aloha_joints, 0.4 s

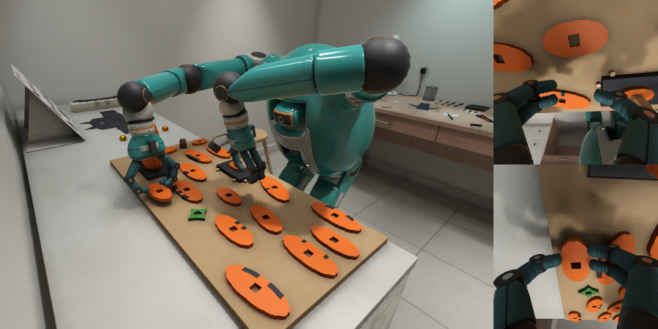R joints 113 25 -70 44 94 -83 -142, 647 20 835, -1 22 -98, -100 -8 -1, 35, tips 0 -28 130, 12 23 130, -12 26 131. L joints 124 63 -93 107 -70 85 -33, 447 149 863, -19 7 -98, -18 -98 -4, 49, tips 0 34 130, 12 -33 132, -12 -33 132. Torso joints 375. Base. Camera 853 632 1206, -57 -69 -44, -77 63 1
[2.159, 1.094, -1.617, 1.873, -1.219, 1.475, -0.571, 0.39, 0.000, 0.034, 0.130, 0.012, -0.033, 0.132, -0.012, -0.033, 0.132, 1.971, 0.442, -1.216, 0.772, 1.648, -1.446, -2.484, 0.28, 0.000, -0.028, 0.130, 0.012, 0.023, 0.130, -0.012, 0.026, 0.131, 0.375, 0.000, 0.000, 0.000]

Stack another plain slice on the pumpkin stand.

[2.143, 1.144, -1.602, 1.900, -1.333, 1.535, -1.216, 0.39, 0.000, 0.034, 0.130, 0.012, -0.033, 0.132, -0.012, -0.033, 0.132, 2.017, 0.416, -1.207, 0.724, 1.660, -1.481, -2.485, 0.16, 0.000, -0.017, 0.125, 0.012, 0.015, 0.127, -0.012, 0.015, 0.127, 0.375, 0.000, 0.000, 0.000]
